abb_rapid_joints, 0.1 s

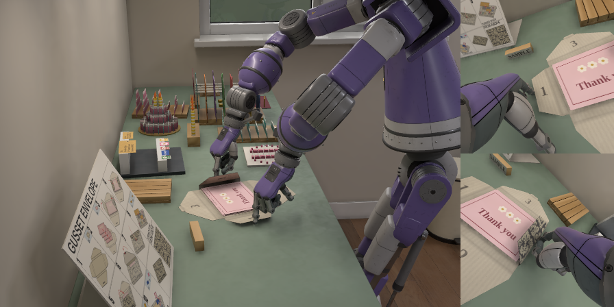R joints 83 18 -118 69 76 -30 23, 461 -27 25, -24 -12 -96, 71 66 -26, 0, tips 33 78 94, 29 110 122, 5 40 64, -10 38 59. L joints 61 55 -103 117 23 -71 134, 301 198 32, -13 -29 -95, -66 -68 30, 72, tips 15 12 123, 15 -106 124, 6 -44 74, -10 -40 66. Torso joints 519. Base. Camera 104 1533 730, 21 -90 -37, -97 -22 -1
T_ROB_R: MoveAbsJ [82.5,17.7,-118.1,69.4,76.4,-30.0,22.6], vmax, fine, tool0;
T_ROB_R: g_MoveTo 0.0;
T_ROB_R: Set_thumb [33.0,78.4,94.1];
T_ROB_R: Set_index [28.8,109.5,121.9];
T_ROB_R: Set_middle [5.2,39.7,64.3];
T_ROB_R: Set_ring [-9.7,38.0,59.0];
T_ROB_L: MoveAbsJ [60.6,54.6,-102.8,116.9,22.6,-71.3,133.6], vmax, fine, tool0;
T_ROB_L: g_MoveTo 72.1;
T_ROB_L: Set_thumb [15.1,12.3,123.0];
T_ROB_L: Set_index [15.3,-105.7,123.7];
T_ROB_L: Set_middle [6.2,-43.8,74.3];
T_ROB_L: Set_ring [-10.1,-40.2,66.3];
Set_torso [519.5];
Set_base [0.0,0.0,0.0];

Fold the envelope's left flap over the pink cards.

T_ROB_R: MoveAbsJ [82.4,17.2,-118.3,68.6,77.2,-30.9,21.9], vmax, fine, tool0;
T_ROB_R: Set_thumb [33.0,78.4,95.0];
T_ROB_R: Set_index [28.8,108.5,121.9];
T_ROB_R: Set_middle [5.2,39.7,64.2];
T_ROB_R: Set_ring [-9.7,38.0,59.1];
T_ROB_L: MoveAbsJ [61.6,54.3,-102.4,118.7,22.7,-73.8,132.9], vmax, fine, tool0;
T_ROB_L: Set_thumb [15.1,12.0,123.1];
T_ROB_L: Set_index [15.6,-105.8,123.8];
T_ROB_L: Set_middle [5.7,-43.4,74.0];
T_ROB_L: Set_ring [-10.2,-39.7,66.1];
